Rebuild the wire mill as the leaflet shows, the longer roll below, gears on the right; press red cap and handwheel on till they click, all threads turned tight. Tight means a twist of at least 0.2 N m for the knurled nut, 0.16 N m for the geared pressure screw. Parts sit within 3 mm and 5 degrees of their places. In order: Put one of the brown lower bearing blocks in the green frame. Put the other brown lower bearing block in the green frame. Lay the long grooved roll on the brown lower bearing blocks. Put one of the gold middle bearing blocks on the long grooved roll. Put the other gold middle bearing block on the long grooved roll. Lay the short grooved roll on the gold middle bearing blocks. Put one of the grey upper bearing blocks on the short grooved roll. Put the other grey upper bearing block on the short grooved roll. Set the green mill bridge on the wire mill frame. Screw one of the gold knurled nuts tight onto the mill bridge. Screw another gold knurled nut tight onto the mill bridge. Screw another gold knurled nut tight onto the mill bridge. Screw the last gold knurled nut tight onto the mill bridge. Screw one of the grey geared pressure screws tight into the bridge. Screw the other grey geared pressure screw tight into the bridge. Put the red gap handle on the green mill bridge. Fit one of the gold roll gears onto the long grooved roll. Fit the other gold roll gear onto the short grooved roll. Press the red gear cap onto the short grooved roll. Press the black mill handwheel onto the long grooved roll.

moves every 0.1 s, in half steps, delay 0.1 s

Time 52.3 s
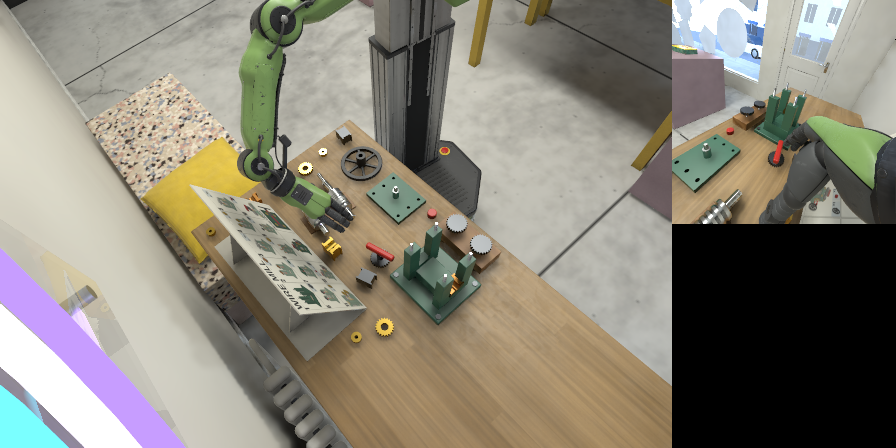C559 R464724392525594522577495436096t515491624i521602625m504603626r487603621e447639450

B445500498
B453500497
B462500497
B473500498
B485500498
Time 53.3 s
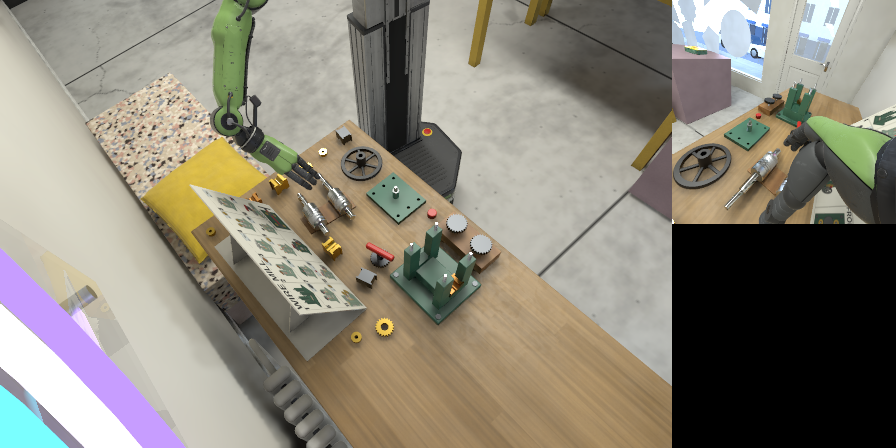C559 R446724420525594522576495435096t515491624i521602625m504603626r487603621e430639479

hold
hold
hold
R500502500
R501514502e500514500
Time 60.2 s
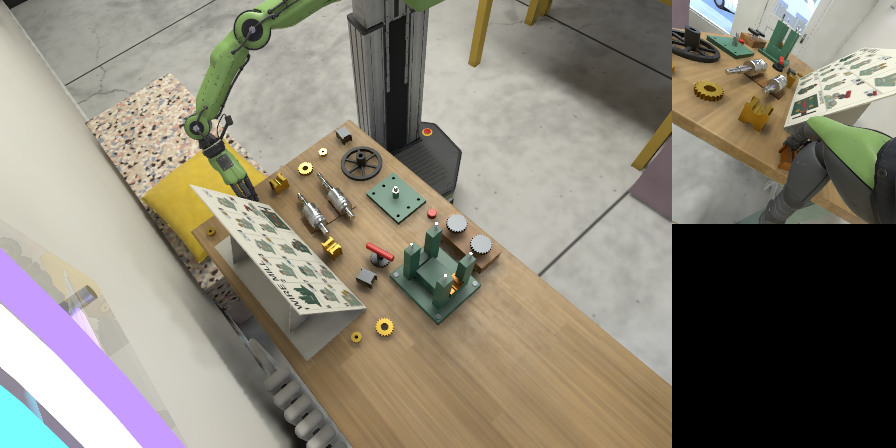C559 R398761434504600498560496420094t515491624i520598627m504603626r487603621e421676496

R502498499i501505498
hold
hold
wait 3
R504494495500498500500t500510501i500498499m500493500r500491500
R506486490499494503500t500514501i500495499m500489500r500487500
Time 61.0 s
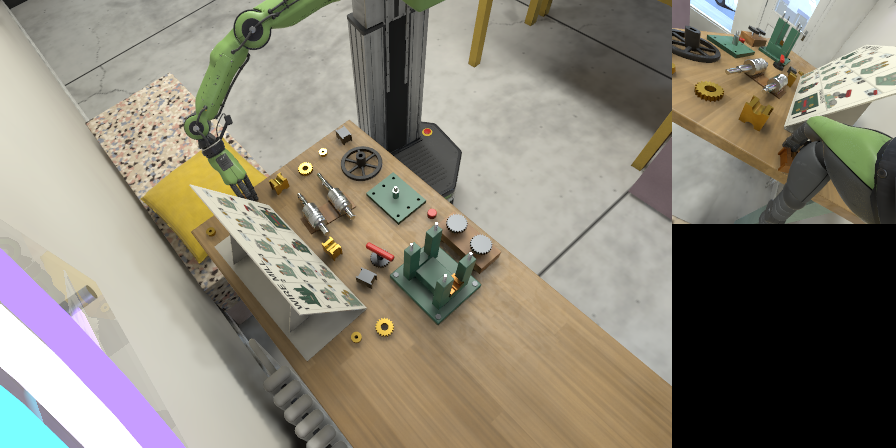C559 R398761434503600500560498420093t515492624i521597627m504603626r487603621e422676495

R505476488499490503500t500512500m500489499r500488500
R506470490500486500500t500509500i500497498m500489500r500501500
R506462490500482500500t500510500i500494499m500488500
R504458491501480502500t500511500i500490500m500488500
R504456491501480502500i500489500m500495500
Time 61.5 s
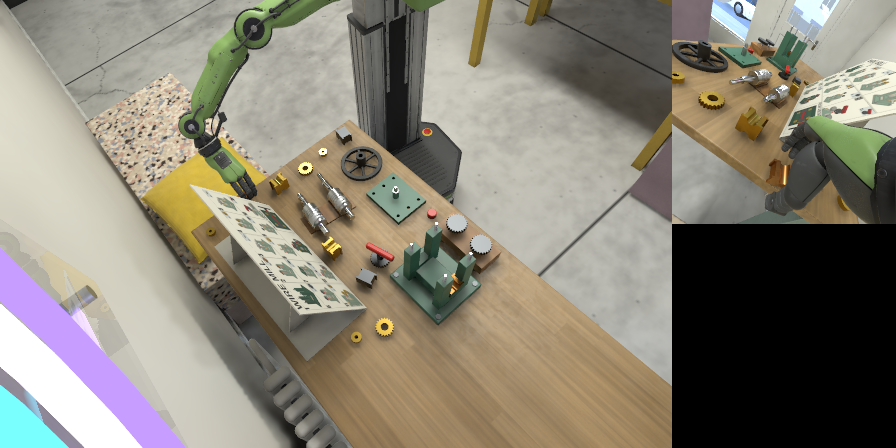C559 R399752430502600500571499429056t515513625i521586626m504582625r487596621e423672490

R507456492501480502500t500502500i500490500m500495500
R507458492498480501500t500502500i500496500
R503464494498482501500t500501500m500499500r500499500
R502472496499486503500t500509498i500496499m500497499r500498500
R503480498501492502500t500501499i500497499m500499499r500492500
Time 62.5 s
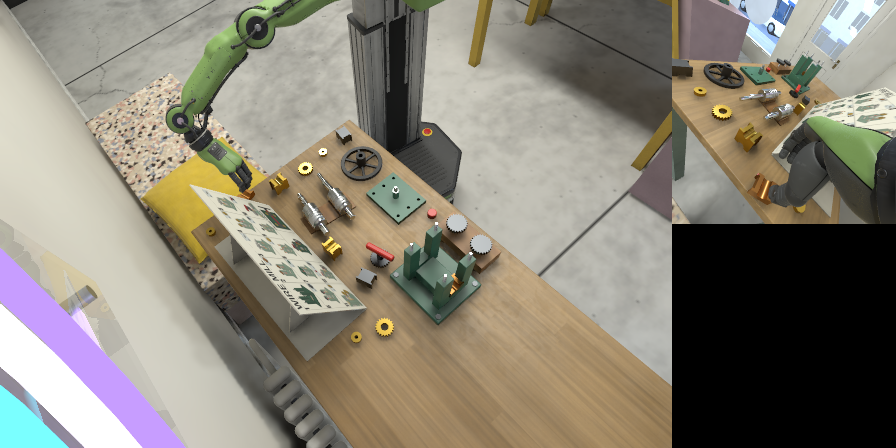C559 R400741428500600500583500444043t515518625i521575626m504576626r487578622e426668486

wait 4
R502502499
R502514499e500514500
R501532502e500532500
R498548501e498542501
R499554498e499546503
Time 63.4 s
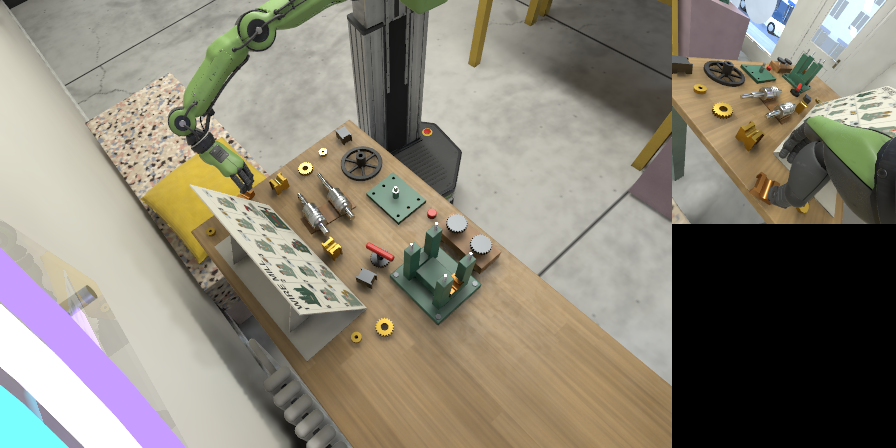C559 R400744428500600500583500444044t515517625i521576626m504577626r487577622e426671486

R499552498e500546500
R500546500e500544500
R500542500e500544500
R499536498e501542497
R499522498e502530496
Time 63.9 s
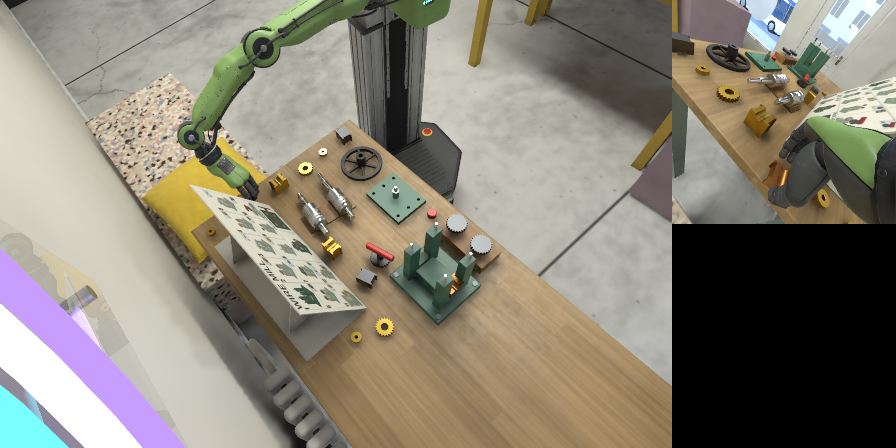C559 R400758428500600500582500443044t515517625i521576626m504577626r487577622e425684486

R500506500
hold
hold
hold
hold
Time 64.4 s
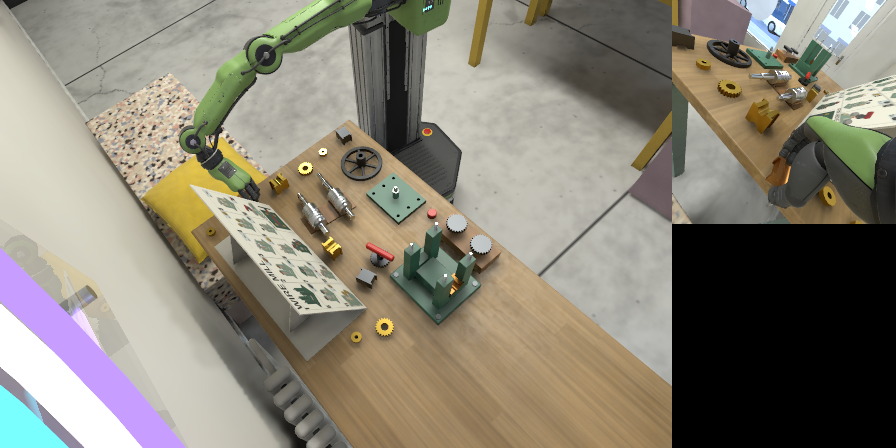C559 R400760428500600500583500444044t515517625i521576626m504577626r487577622e426688486

Rt500509500i500493500m500491500r500492500
Rt500512500m500488500r500488500
Ri500493500m500494500
Rt500500499m500498499
Rt500507498i500495499m500498499r500499500
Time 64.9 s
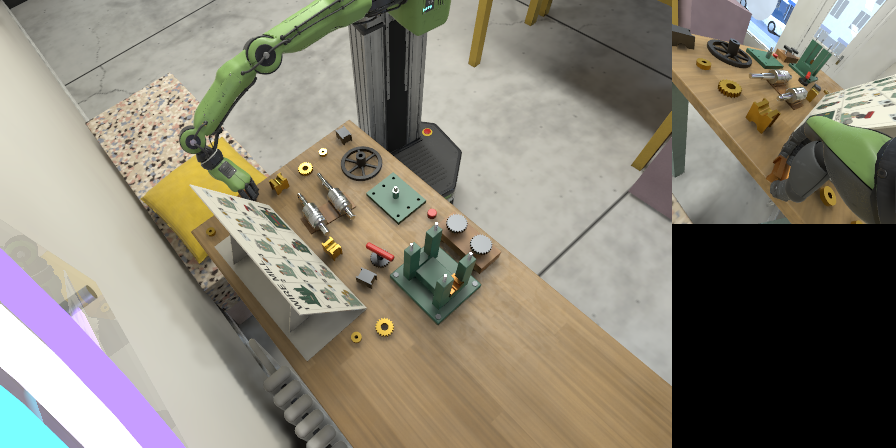C559 R400760428500600500583500444028t515525625i521569626m504568626r487567622e426688486

Rt501516495i500491497m500495498r500498499
Rt502522493i500489496m500494498r501497499
Rt501521494
Rt501521494i499488497m500494498
hold
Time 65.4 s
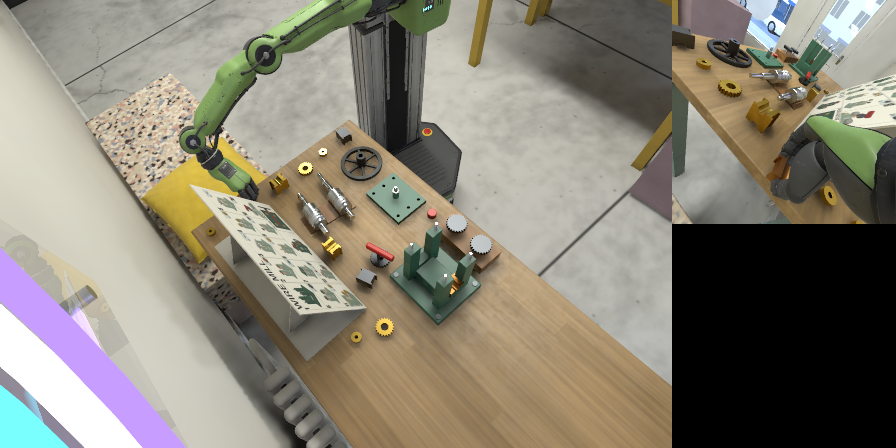C559 R400760428500600500583500444026t516527624i521568625m504567625r488566622e426688486

hold
Rt500520494
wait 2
R500476500501498497500
R500452500503498494500
R507436508506504483500
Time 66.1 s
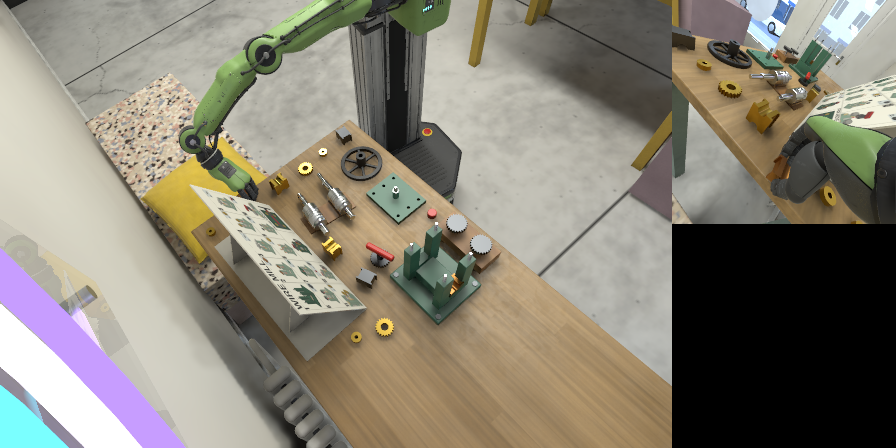C559 R400759428501600500583499444026t516527624i520568625m504567625r488566622e426688485

R516432516508512470500
R528448516507518461500
R540470505508518458500
R558478476509514467500
R575476445509508479500
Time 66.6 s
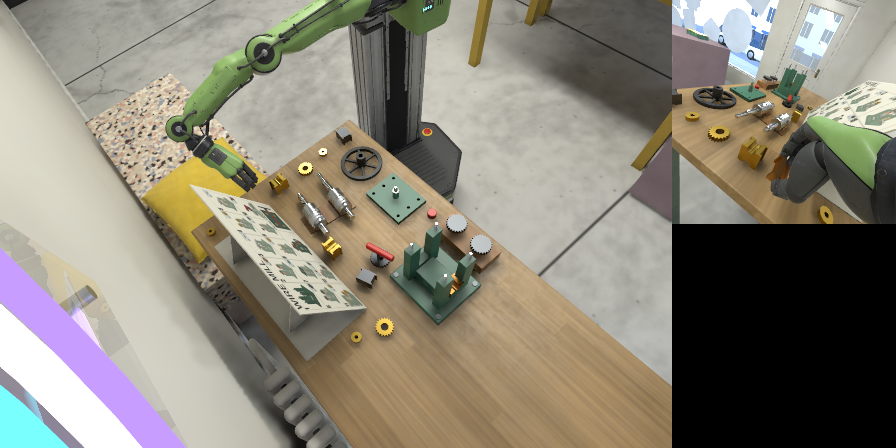C559 R406745431528596504574481435026t516527624i520568625m504567625r488566622e425689486

R580472426507500496500
R578468420507496512500
R575466417509494523500
R576464419509494527500
R577462421507496528500
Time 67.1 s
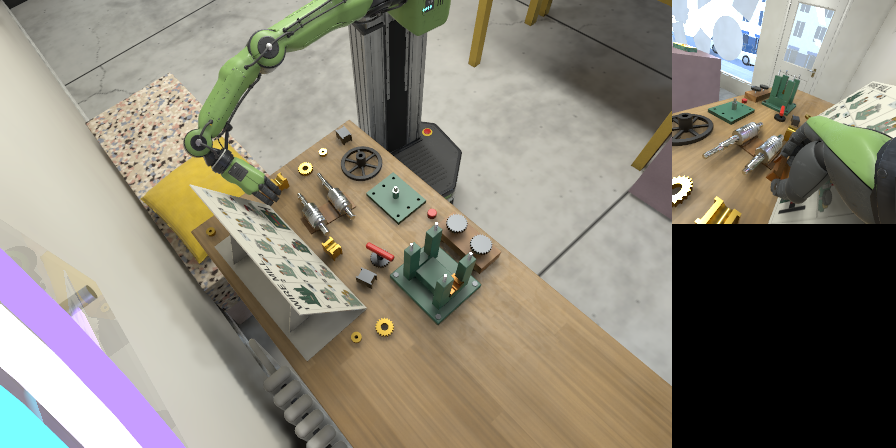C559 R426738412529595512573487433026t516527624i520568625m504567625r488566622e431678478

R574462425503498529500
R559470443500498521500
R539480464498498513500t499520494r500497499
R518490483
hold
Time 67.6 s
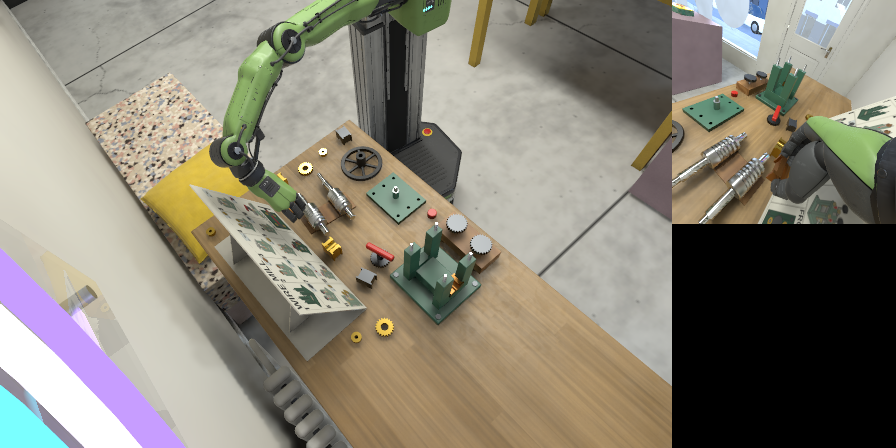C559 R442730396508598516576505435026t516527624i520568625m504567625r488566622e444667466

hold
hold
R500498500498500501500 B500500501
B500500511
B500500529
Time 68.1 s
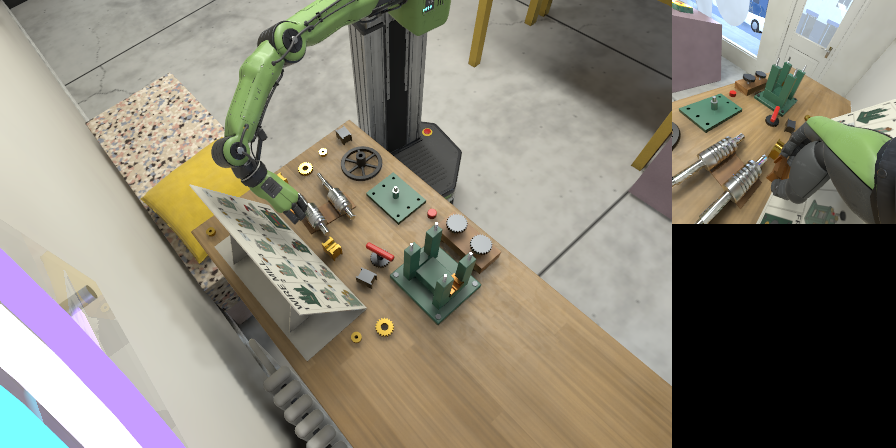C559 R443730395507599516576505435026t515527624i520568625m504567625r488566621e445666466

R506498499 B500500545
B500500551
B500500545
R499498503 B500500530
R495498503500500500500
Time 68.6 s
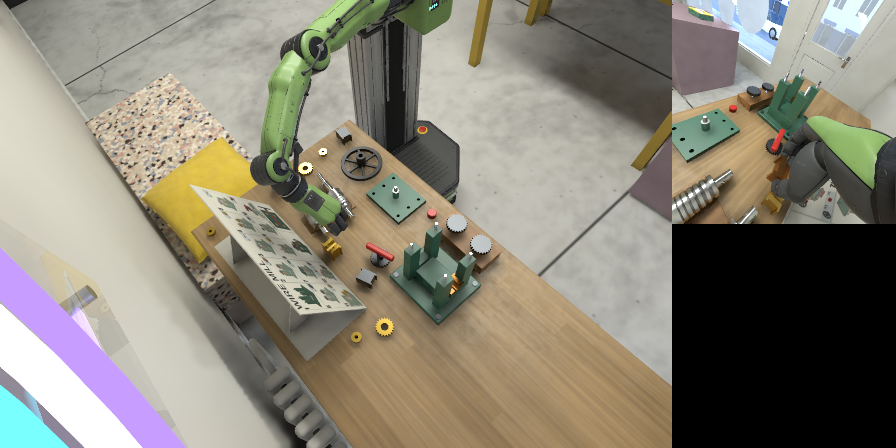C559 R469730384504599516585505447026t515527624i520567625m504567625r488566621e460666455

R493498504
hold
hold
hold
R519486493
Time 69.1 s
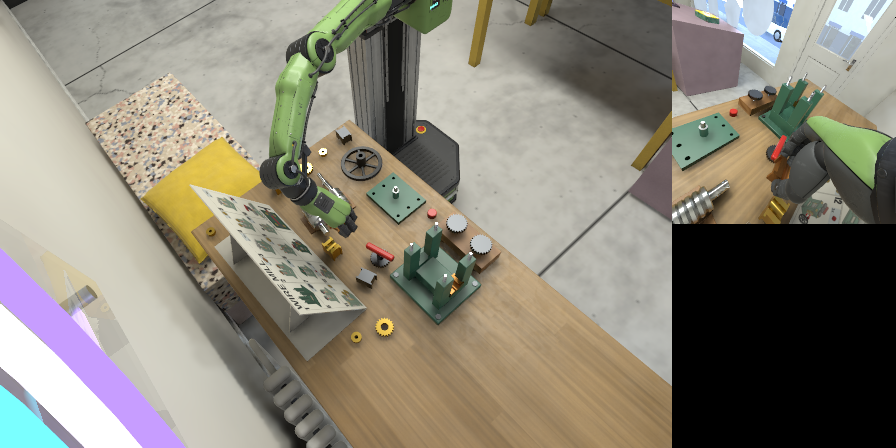C559 R472730384504599517586505449026t515527624i520567625m504567625r488566621e462666454

R540472486499504498500
R568456477499506498500
R588446472497508499500
R599442471496510500500
R599442471494510501500
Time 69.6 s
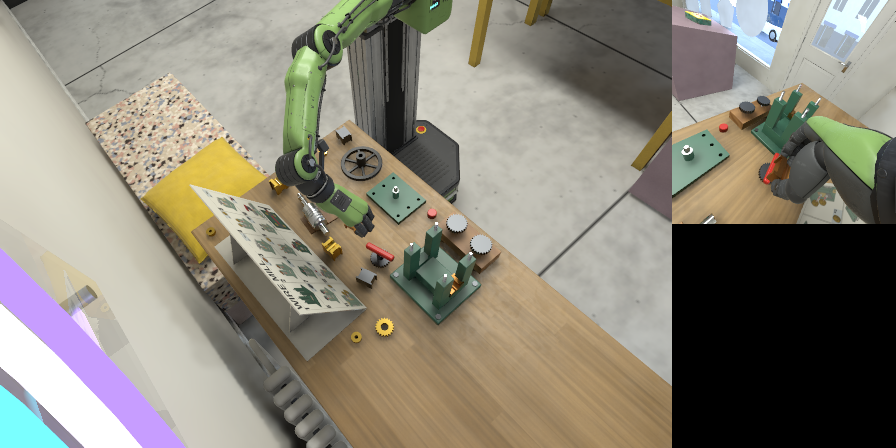C559 R485722379506599516584504445026t515527624i520567625m504567625r488567621e468660452

R597438472490508503500
R595438473488510503500
R597456467486516504500
R591478461487522505500
R568504465490522506500
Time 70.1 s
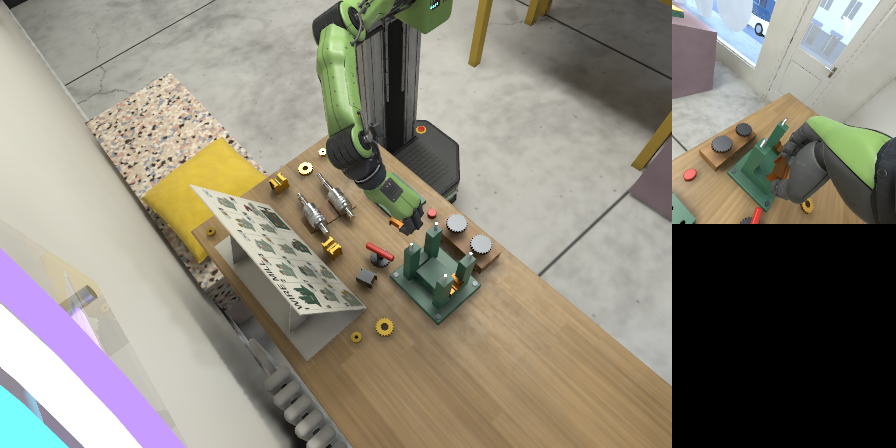C559 R511707370504600506577501437026t515527624i520567625m504567625r488566621e482648451

R541520474493516504500
R515516487497510502500
hold
R498498501
hold
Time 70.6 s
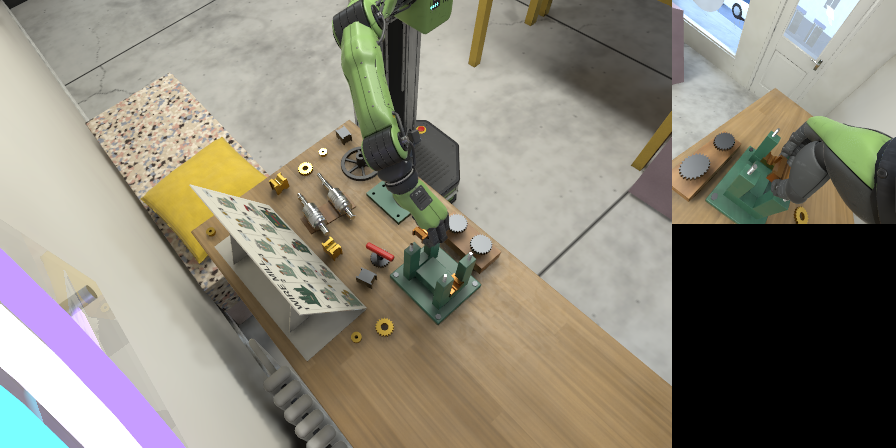C559 R521710364501600502569500427026t515527624i520567625m504567625r488566621e490648449

hold
R500498500
hold
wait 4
R500490500e500492500
R501480502e500480500
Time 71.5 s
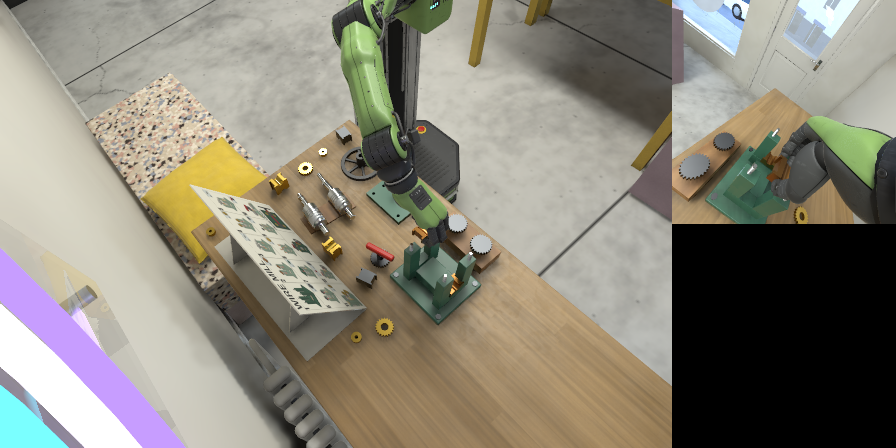C559 R521710364501600501569500428026t515527624i520567625m504567625r488566621e490647449

R501476502e500476500
R501484502
hold
hold
hold
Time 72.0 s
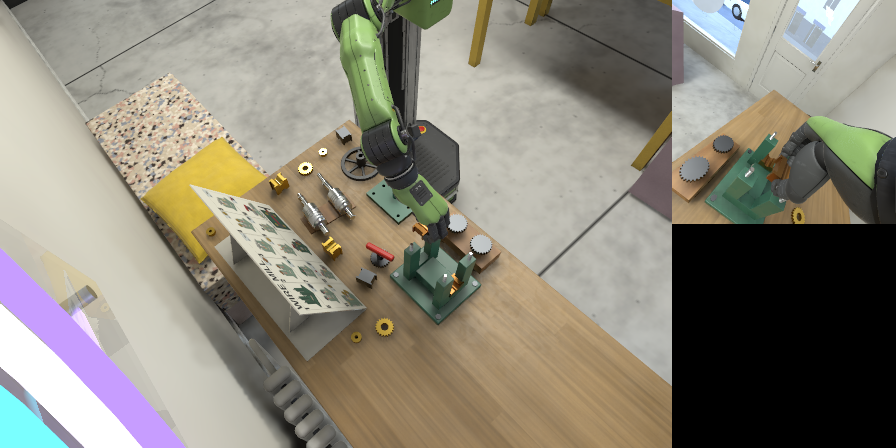C559 R521706364501600501569500427026t515527624i520567625m504567625r488566621e490644449

hold
R501510502498500501500
R502526503
R503544505498502501500
R503552505497502502500
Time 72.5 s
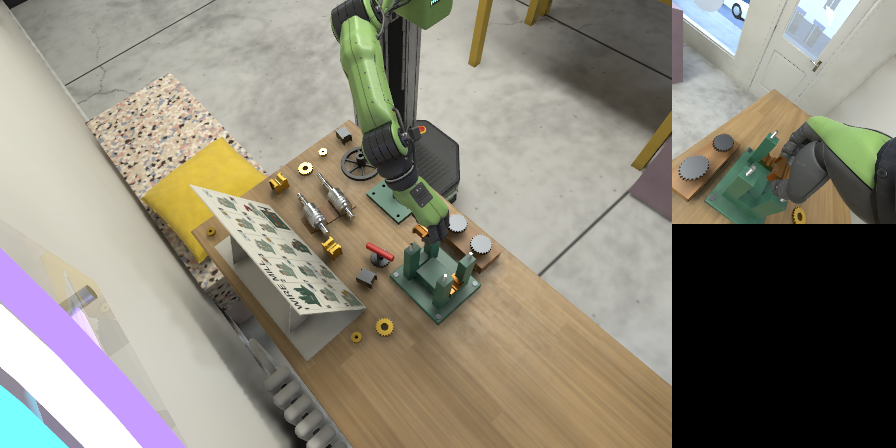C559 R521709364501600501569500427026t515527624i520567625m504567625r488566621e490644449

R501546506497502502500
R501534506
R500516504
R501504502
Rt499519495i501488497m501493498r499497499
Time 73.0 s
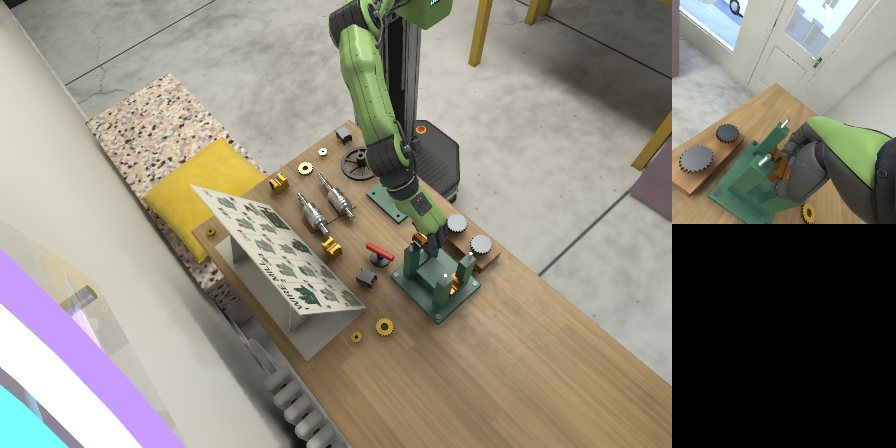C559 R521719366499600499568499426026t515527624i520567625m504567625r488566621e489646449

hold
hold
hold
Rt500521494i499490497m500495498
hold
